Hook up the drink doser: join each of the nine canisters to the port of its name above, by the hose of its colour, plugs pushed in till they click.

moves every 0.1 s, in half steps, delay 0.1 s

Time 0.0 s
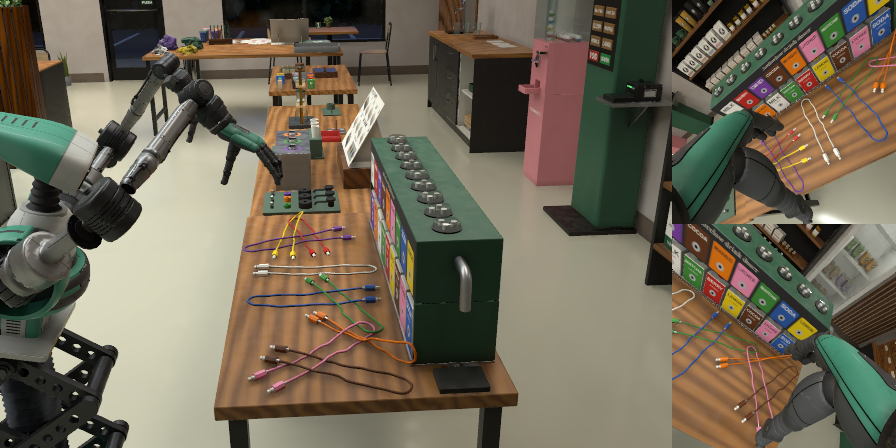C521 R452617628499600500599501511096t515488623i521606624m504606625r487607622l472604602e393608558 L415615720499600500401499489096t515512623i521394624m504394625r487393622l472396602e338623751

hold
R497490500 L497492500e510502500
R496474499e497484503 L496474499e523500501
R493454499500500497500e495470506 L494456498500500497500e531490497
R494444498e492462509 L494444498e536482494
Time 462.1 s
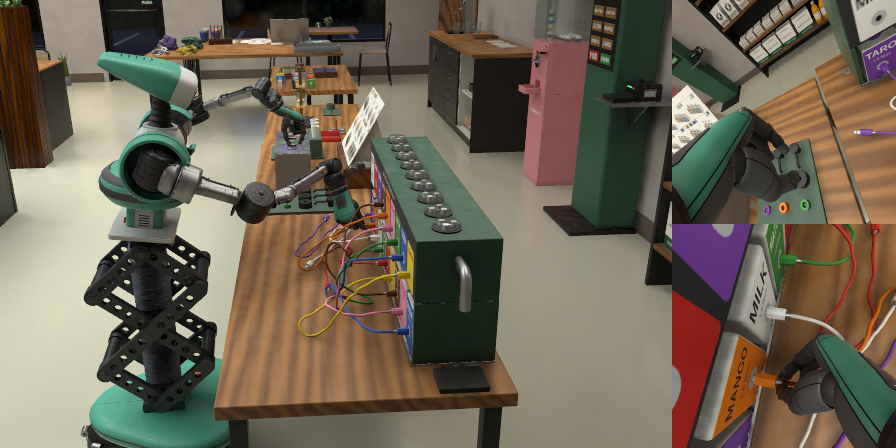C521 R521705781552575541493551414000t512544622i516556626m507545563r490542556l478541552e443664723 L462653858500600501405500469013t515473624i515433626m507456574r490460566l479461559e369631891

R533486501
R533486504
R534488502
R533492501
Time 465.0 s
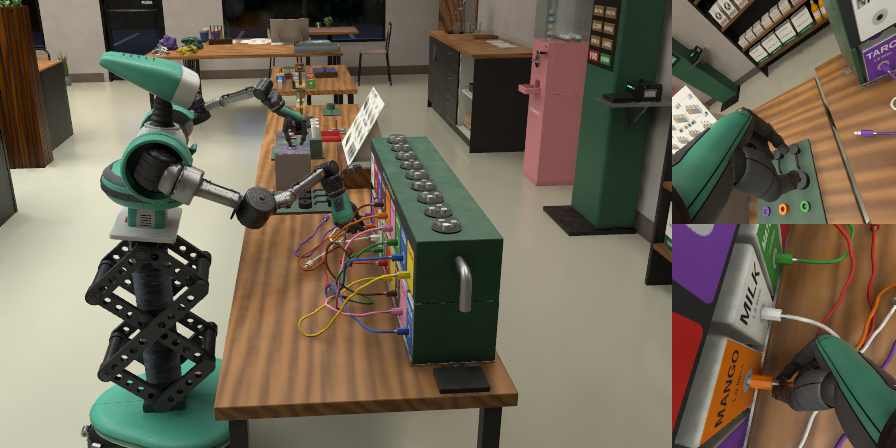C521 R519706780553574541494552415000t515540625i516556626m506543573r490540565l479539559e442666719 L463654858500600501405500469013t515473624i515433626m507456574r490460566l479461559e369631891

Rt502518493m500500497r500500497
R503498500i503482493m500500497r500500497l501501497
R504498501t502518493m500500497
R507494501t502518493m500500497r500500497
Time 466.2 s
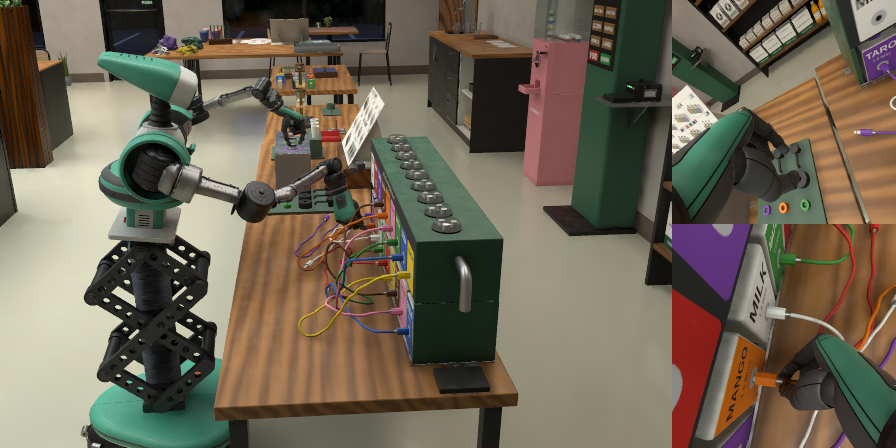C521 R521705782552575541492552415000t509548622i516557626m506545563r490541557l478541551e443663723 L462653858500600501405500469013t515473624i515433626m507456574r490460566l479461559e369631891

R534492497r500502499
R535490495
R534486497
R534486500
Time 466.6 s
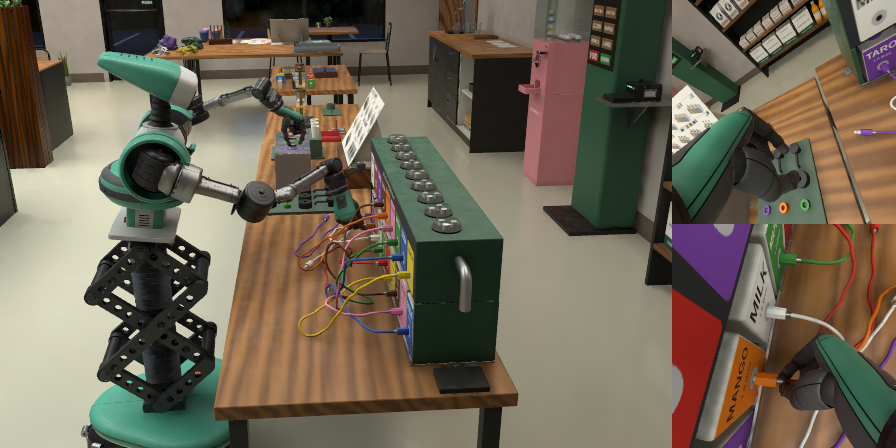C521 R521705782551576541492552415000t509548622i516558626m506545563r490543556l478542551e443663723 L462654858500600501405500469013t515473624i515433626m507456574r490460566l479461559e369631891

R534486502501498493500
hold
R534490500
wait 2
R533488498
R528488497
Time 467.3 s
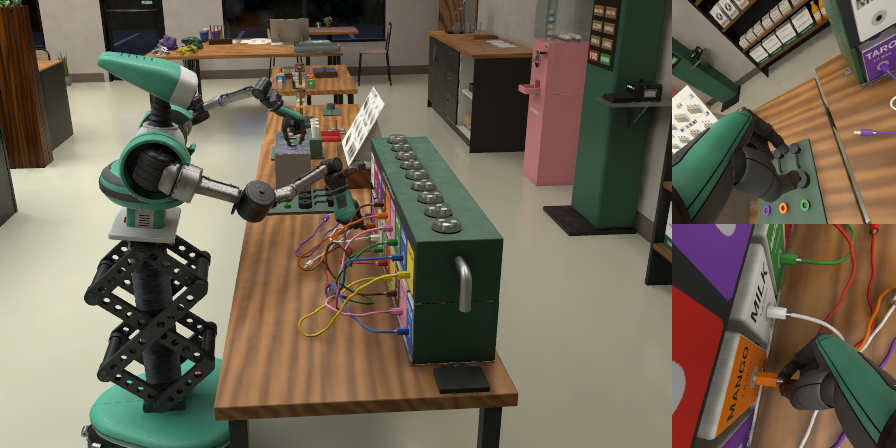C521 R521705782551575541492551415000t509548622i516558626m506545563r490543556l478542551e443663723 L462653858500600501405500469013t515473624i515433626m507456574r490460566l479461559e369631891

hold
R530486499
R529486496
R531486494
R532484493
hold
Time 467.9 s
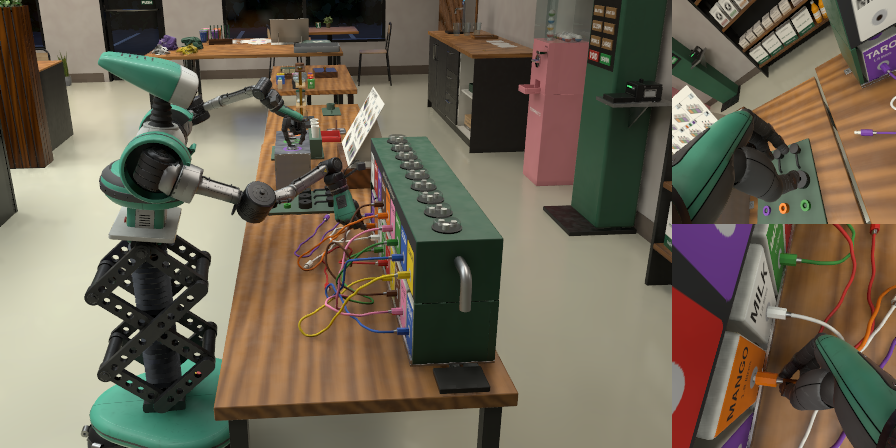C521 R521705782551575541492552415000t509548622i516558626m506545563r490543556l478542551e443663723 L463654858500600501405500469013t515473624i515433626m507456574r490460566l479461559e369631891

hold
R517492498501500496500t508516492i505473488r499500501l500500501
R503498500500500497500t507502498i502486494m500499504r499499502l501499503
R501500498t506487502i500501498m500497506r500499505l501498507
R503500497t506482502i499508499m500499506r500498505l500498505
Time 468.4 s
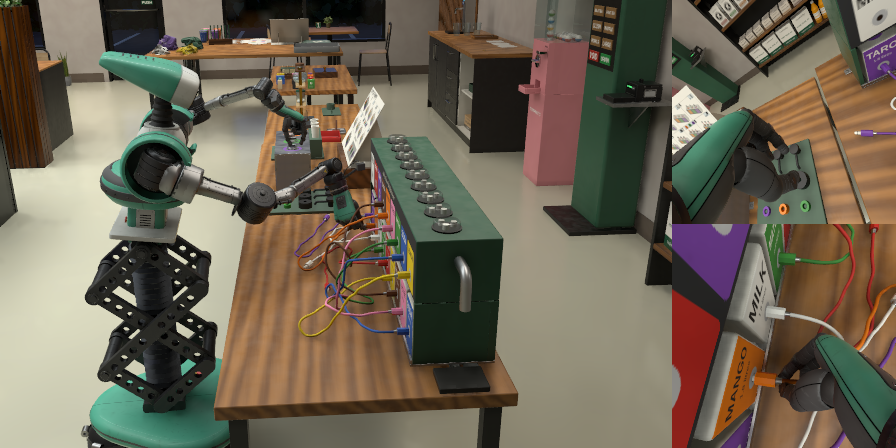C521 R521706781552575541492551415000t512542623i516557625m506543568r490542559l479540555e443664722 L464654858500600501405500469013t515473624i515433626m507456574r490460566l479461559e369631891

R502498494501500496500t506482502i499510500m500500504r500499505l500499503
R499500492501500496500t503485501i499509500m500500502r500499504l500500502
R495506493t500495501m500500502r500499505
R491510498t499501500i500500501m500500502r500500503
